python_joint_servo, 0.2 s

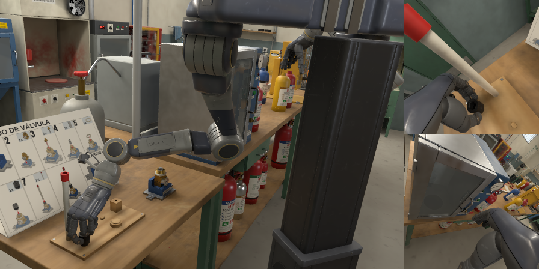R joints 62 78 -51 101 64 -98 25, 499 -320 454, 0 0 -100, 100 0 0, 96, tips 15 -12 123, 21 106 124, 4 106 125, -13 107 122, -28 104 102. L joints -39 30 118 93 -61 -60 66, 194 483 41, 0 0 -100, 65 -76 0, 23, tips 15 -25 124, 24 -64 125, 7 -63 126, -10 -40 66, -21 -39 60. Torso joints 801. Base. Camera -598 495 596, 88 -36 -32, -36 -93 8
right.servo_j([1.082, 1.356, -0.885, 1.771, 1.125, -1.704, 0.428])
right.gripper.move(0.096)
right.move_thumb(0.015, -0.012, 0.123)
right.move_index(0.021, 0.106, 0.124)
right.move_middle(0.004, 0.106, 0.125)
right.move_ring(-0.013, 0.107, 0.122)
right.move_little(-0.028, 0.104, 0.102)
left.servo_j([-0.687, 0.531, 2.053, 1.622, -1.069, -1.045, 1.161])
left.gripper.move(0.023)
left.move_thumb(0.015, -0.025, 0.124)
left.move_index(0.024, -0.064, 0.125)
left.move_middle(0.007, -0.063, 0.126)
left.move_ring(-0.010, -0.040, 0.066)
left.move_little(-0.021, -0.039, 0.060)
torso.move(0.801)
base.move(0.000, 0.000, 0.000)

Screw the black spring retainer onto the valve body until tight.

left.gripper.move(0.007)
left.move_thumb(0.016, -0.039, 0.121)
left.move_index(0.023, -0.060, 0.124)
left.move_middle(0.006, -0.059, 0.123)
left.move_ring(-0.010, -0.040, 0.064)
left.move_little(-0.021, -0.039, 0.058)
